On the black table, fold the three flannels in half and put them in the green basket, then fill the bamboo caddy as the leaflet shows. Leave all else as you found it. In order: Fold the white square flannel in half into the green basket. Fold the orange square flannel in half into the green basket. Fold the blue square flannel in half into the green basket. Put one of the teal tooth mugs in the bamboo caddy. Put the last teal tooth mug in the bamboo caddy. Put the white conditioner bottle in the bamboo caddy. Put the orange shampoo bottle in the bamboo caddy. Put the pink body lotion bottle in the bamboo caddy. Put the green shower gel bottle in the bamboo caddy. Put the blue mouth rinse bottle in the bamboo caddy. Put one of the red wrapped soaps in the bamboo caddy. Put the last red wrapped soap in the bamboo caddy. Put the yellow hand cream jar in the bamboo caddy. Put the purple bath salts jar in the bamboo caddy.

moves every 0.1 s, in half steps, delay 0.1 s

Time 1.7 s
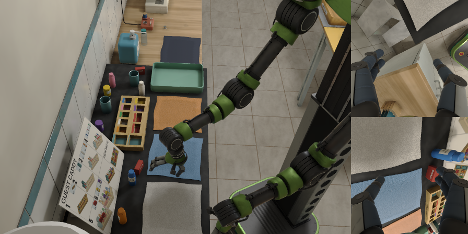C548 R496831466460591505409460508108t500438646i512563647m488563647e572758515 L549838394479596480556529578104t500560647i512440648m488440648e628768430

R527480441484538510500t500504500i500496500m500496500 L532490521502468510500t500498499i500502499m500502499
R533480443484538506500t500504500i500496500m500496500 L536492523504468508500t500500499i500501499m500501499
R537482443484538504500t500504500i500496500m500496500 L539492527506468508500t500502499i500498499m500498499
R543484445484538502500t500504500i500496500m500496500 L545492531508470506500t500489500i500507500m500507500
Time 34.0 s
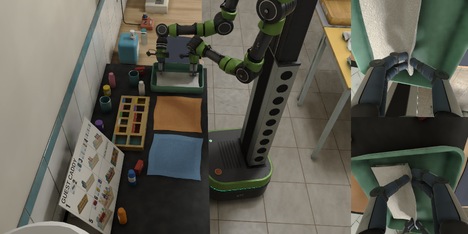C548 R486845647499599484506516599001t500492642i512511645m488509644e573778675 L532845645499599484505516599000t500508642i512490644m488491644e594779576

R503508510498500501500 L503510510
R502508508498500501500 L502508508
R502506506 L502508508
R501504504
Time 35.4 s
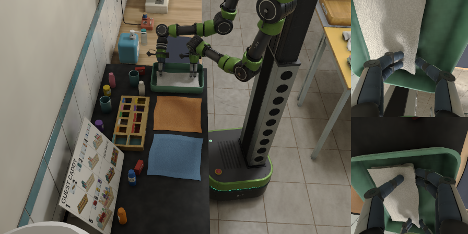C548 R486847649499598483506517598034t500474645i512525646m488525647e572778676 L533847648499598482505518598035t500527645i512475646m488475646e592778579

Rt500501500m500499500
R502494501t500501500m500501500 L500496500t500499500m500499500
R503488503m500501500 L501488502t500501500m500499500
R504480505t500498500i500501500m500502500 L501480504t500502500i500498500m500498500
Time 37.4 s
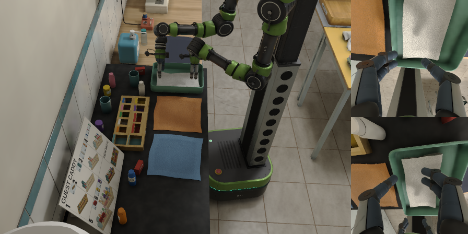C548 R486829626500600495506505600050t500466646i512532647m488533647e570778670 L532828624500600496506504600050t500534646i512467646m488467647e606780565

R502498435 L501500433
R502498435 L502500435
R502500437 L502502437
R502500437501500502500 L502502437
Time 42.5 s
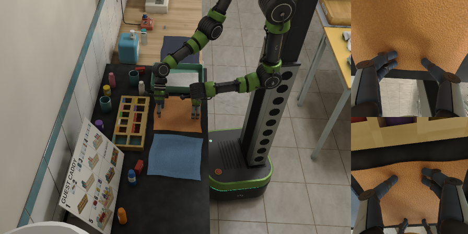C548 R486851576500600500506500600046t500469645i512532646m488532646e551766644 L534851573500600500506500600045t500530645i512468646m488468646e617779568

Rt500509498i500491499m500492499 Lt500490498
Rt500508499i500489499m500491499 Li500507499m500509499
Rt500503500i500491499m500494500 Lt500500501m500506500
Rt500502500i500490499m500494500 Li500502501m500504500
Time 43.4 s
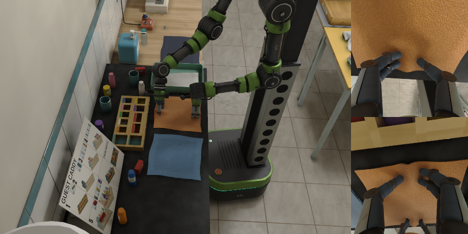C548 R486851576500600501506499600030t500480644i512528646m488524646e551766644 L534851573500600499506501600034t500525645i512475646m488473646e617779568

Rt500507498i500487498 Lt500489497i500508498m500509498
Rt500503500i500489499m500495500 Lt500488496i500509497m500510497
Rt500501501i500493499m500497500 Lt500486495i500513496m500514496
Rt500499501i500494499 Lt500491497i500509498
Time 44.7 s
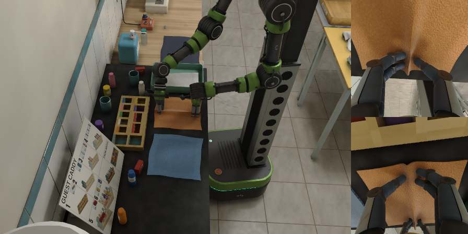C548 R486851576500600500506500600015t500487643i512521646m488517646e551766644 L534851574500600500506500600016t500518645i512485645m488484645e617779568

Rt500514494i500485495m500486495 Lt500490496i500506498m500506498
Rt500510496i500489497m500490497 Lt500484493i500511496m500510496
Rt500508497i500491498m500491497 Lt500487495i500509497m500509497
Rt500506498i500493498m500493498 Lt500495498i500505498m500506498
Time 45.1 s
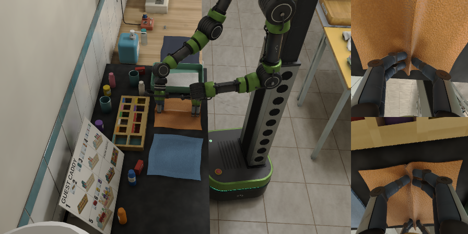C548 R487851576500600500506500600003t500493641i512514644m488512644e551766644 L534851573500600500506500600004t500509642i512489645m488488645e617779568

Rt500503500i500495499m500495499 Lt500498500i500503500m500503500
Rt500510495i500489496m500489496 Lt500490496i500509497m500509497
Rt500520489i500481492m500481492 Lt500481490i500517493m500517493
Rt500521487i500480491m500480491 Lt500477487i500520491m500520491
Lt500478487m500521491
Rm500480491
hold
Lt500478487i500520491
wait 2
R500490500 L502490501
R500480500 L502480501
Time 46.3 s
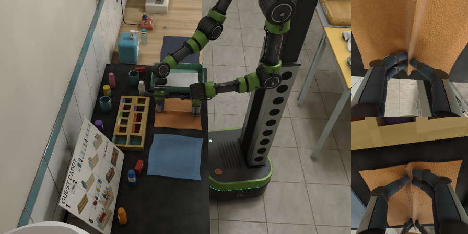C548 R487851576500600500506500600001t500494641i512513645m488511645e551766645 L534851573500600500506500600002t500508642i512489645m488489645e617779568

R500470500 L502470501
R502464501 L502466501
R502460501 L502462501
R502458501 L502460501
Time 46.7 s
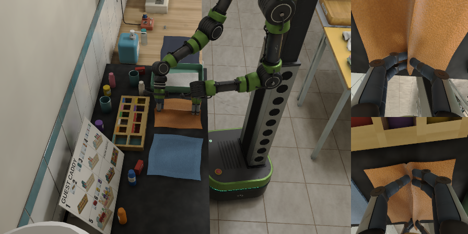C548 R486846575500600500506500600001t500494641i512513645m488511645e553767646 L533846573500600500506500600002t500508642i512489645m488490645e618779568

R502454501 L501456502
R502452501 L501452502
R501448502 L501448502
R501446504 L503446503
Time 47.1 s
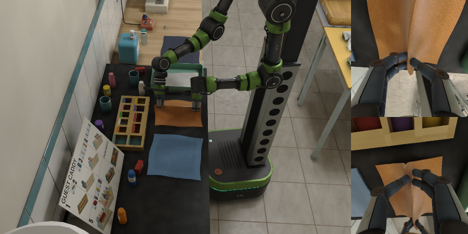C548 R486839575500600500506500600001t500494641i512513645m488511645e554768647 L533839573500600500506500600002t500508642i512489645m488490645e618779568

R502442506 L502442506
R500440508 L501440510
R498438515 L498440515
R498440521 L498442521
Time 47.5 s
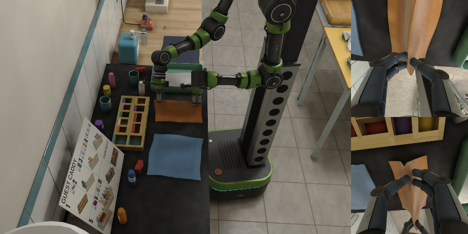C548 R486829576500600500506500600001t500494641i512513645m488511645e555769648 L533829574500600500506500600002t500508642i512489645m488490645e618779568

R496444530 L496446530
R496450537 L494450537
R493456546 L492456544
R490464551 L490462551
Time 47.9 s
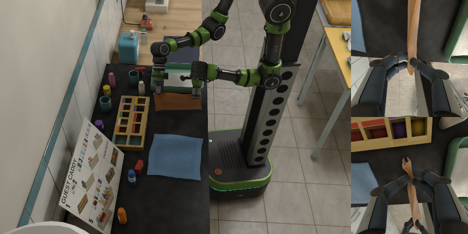C548 R485820580500600500506500600001t500494641i512513645m488511645e556770650 L533821578500600500506500600002t500508642i512489645m488490645e617779567

R489470555 L489468555
R490476557 L490474557
R492480559 L492480559
R495482560 L495484560
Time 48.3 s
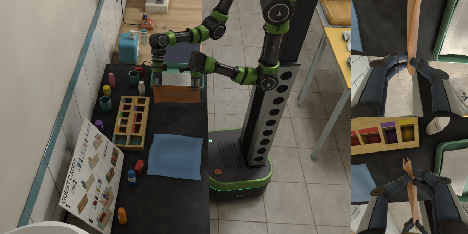C548 R483815590500600500506501600001t500494641i512513645m488511645e557772655 L530814588500600499506501600002t500508642i512489645m488490645e613779566

R499488561 L499490561
R502494562 L502494562
R503498560 L505500561
R504502557 L505500561
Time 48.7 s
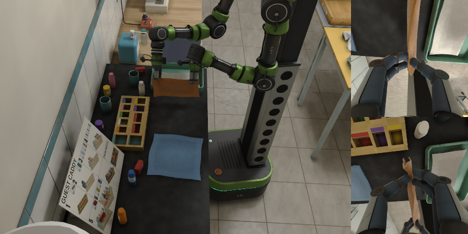C548 R483813599500600499506501600001t500494641i512513645m488511645e558773659 L530813597500600499506501600002t500508642i512489645m488490645e611780565

R506502555 L506502557
R505504553 L506502555
R506504550 L505504553
R505504546 L504504549
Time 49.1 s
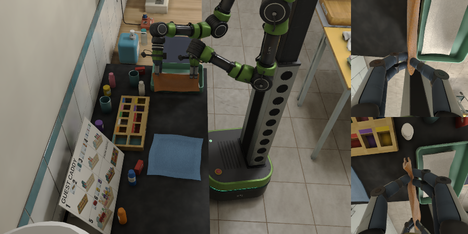C548 R483813610500600499506501600001t500494641i512513645m488511645e562775664 L530813608500600499506501600002t500508642i512489645m488490645e608780565

R503502532 L504504534
hold
hold
hold
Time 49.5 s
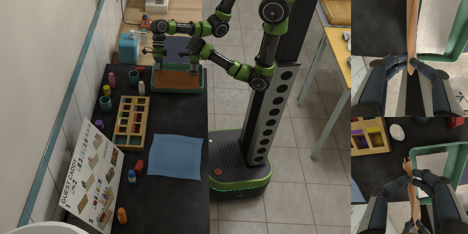C548 R483814615500600500506500600001t500494641i512513645m488511645e563776665 L531814614500600500506500600002t500508642i512489645m488490645e607780565

hold
hold
hold
hold
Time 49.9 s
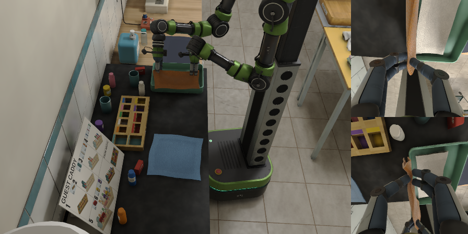C548 R483814615500600500506500600001t500494641i512513645m488511645e563775665 L531814614500600500506500600002t500508642i512489645m488490645e607780565

hold
hold
hold
R505502515 L504502513
R505506530 L504506528
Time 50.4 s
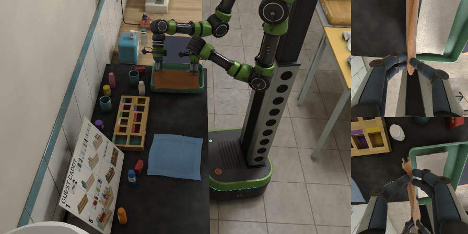C548 R483814615500600500506500600001t500494641i512513645m488511645e563776665 L531814614500600500506500600002t500508642i512489645m488490645e607780565

R504516536 L504514536
R504524534 L504522536
R505530530 L505528530
R504530526 L504532526
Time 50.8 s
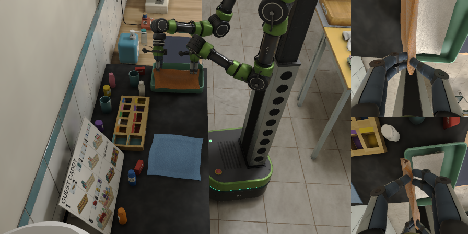C548 R484816620500600500506500600001t500494641i512513645m488511645e565776667 L531816619500600500506500600002t500508642i512489645m488490645e606780565

R503528524 L505530524
R503528524498500501500 L505530524498500501500
R505528524 L503526524
R504526526496500501500 L504526526496500501500
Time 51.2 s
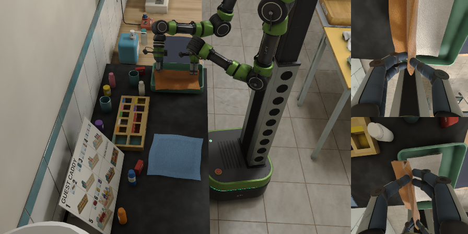C548 R484822625500600499506501600001t500494641i512513645m488511645e567777669 L531822624500600499506501600002t500508642i512489645m488490645e605780566

R504524528494500502500 L504524528496500501500
R504522528494500500500 L504524528496500501500
R505522530 L504522528496500501500
R504522528496500499500 L504520528496500501500
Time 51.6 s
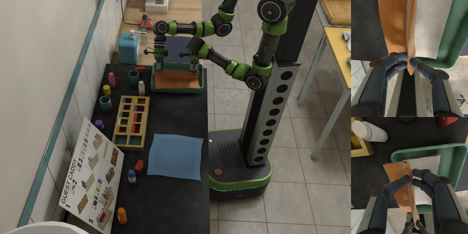C548 R484827630500600496506504600001t500494641i512513645m488511645e569778671 L532827628500600496506504600002t500508642i512489645m488490645e603780567

R503520530496500501500 L505520530496500501500
R503520530494500502500 L503520530494500500500
R505520530494500502500 L503522530
R504522528494500500500 L504522528494500502500
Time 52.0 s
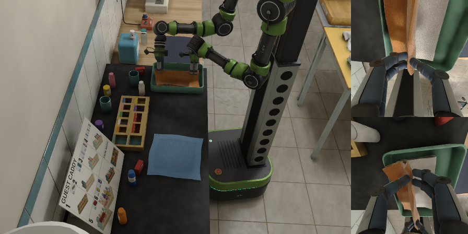C548 R484830634500600494506506600001t500494641i512513645m488511645e571778672 L532830633500600494506506600002t500508642i512489645m488490645e601780568

R504524528494500500500 L506524527494500502500
R504524526494500500500 L504524528494500502500
R504526526494500502500 L504524526494500500500
R504524526494500502500 L504524526
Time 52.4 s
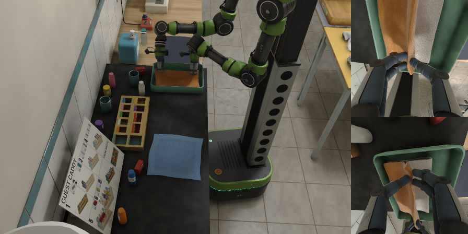C548 R485835640500599489506511599001t500494642i512513645m488511645e572778674 L532835638499599489506511599002t500508642i512489645m488490645e598779572

R504524526 L504524526496500501500
R505524524496500499500 L503524524496502501500
R505524524496500501500 L504524522494502502500
R504524522496500501500 L504522522
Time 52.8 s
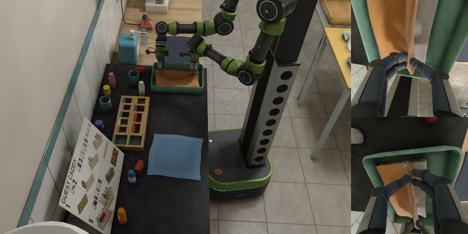C548 R485839644500599486506514599001t500494642i512513645m488511645e573778675 L532839643499599486506514599002t500508642i512489645m488490645e595779575

R502520522496500501500 L504522522496500501500
R502520520496500499500 L504520520496500501500
R503516518496500499500 L503518518
R503514516 L503514516498500501500
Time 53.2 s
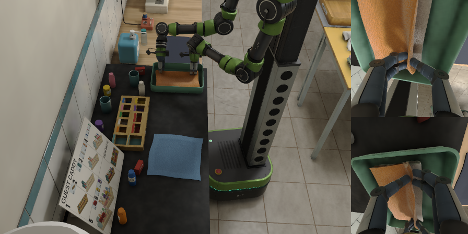C548 R485843648499599484506516598001t500494641i512513645m488511645e572778676 L533843646499599483506517598002t500508642i512489645m488490645e593779577

R503508510498500501500 L503510510
hold
L502500499
L502498499500500500500
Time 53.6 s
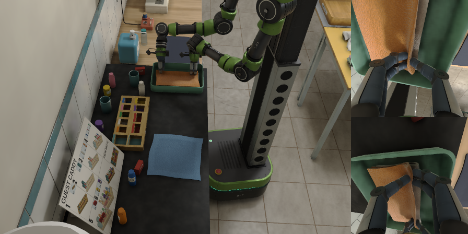C548 R485845650499598482506518598001t500494641i512513645m488511645e572778676 L533845648499599483506517598002t500508642i512489645m488490645e592778578

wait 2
Rt500520488
Rt500512494i500488495m500488495 Lt500487492i500512494m500511494
Rt500494501i500502500m500503500 Lt500504500i500497499m500496499
Rt500481504i500512502m500514502 Lt500517503i500486501m500486501
Rt500479504i500514502m500516502 Lt500519504i500484502m500484502
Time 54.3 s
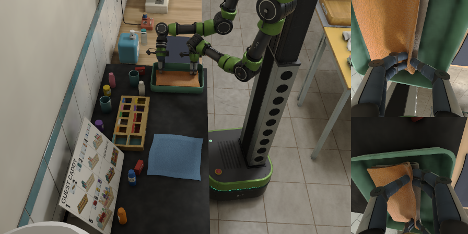C548 R485845650499598482506518598010t500488643i512515645m488514645e572778676 L533845648499598483506517598010t500513643i512486645m488486644e592778579

Rt500482503 L501500498t500518503m500486502
Rt500493501i500506501m500506501 Lt500507501i500494501m500494501
Ri500502500m500502500
R502498499i500501500 L502498499m500499500
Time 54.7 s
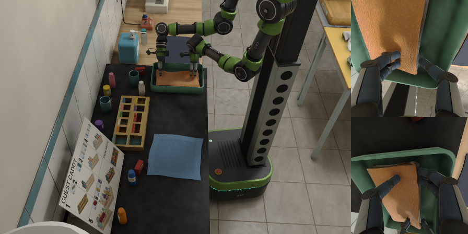C548 R485845650499598482506518598037t500472646i512526647m488526647e572778676 L533845648499598483506517598038t500528646i512474647m488474646e592778578

R502492501 L502492501
R501484504t500499500i500502500m500502500 L504484505t500501500i500498500m500498500
R502476506 L502476506
R502470506t500497500i500503500m500503500 L502470506t500503500i500497500m500497500
R502464501502500501500 L501464502
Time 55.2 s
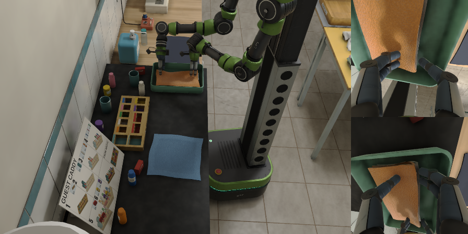C548 R485843650499598482506518598039t500472646i512528647m488527647e572778676 L533843649499598483506517598039t500528646i512473647m488472646e592778579

R503460497504500501500t500497500i500503500m500503500 L503460497504500499500t500504500i500496500m500496500
R502454487506500500500t500497500i500503500m500503500 L502454487506500500500
R502452479510500499500t500497500i500503500m500503500 L502452479510500499500t500503500i500497500m500497500
R501458468510500499500t500497500 L501458468510500499500i500498500
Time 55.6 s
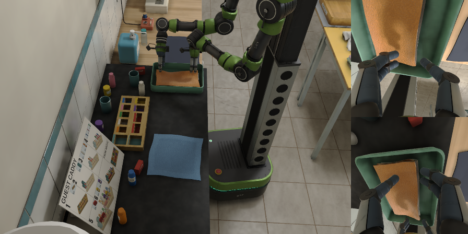C548 R485835650499599485506515599046t500468646i512531647m488531647e573779676 L533835648499599485506515599047t500532646i512469647m488468646e593779577

R501466460510500499500 L501466460510500499500
R500474452508500500500 L500476450508500500500
R501480446506500500500 L502482443506500500500
R500484437506500500500 L502484437506500500500
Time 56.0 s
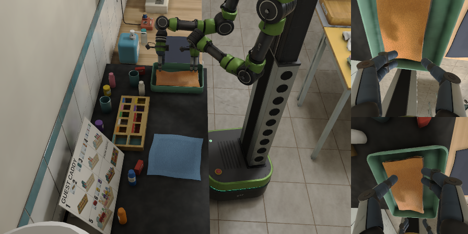C548 R485830645500600490506510599049t500466646i512532647m488532647e573778674 L532830643499600491506509599049t500534646i512468647m488467646e596779573

R501486433 L502488430
R502488429506500500500 L502490429506500498500
R504492428 L501492427
R504494428504500501500 L502496429504500499500
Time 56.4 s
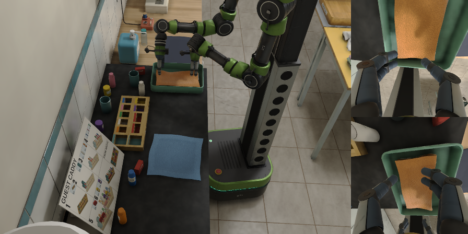C548 R485828632500600495506505600050t500466646i512532647m488532647e570778671 L532828630500600495506505600049t500534646i512467647m488467646e604780567

R502496430504500499500 L502498430
R501498433 L504498434502500501500
R502500437 L504500436
R502500437 L502502437502500499500
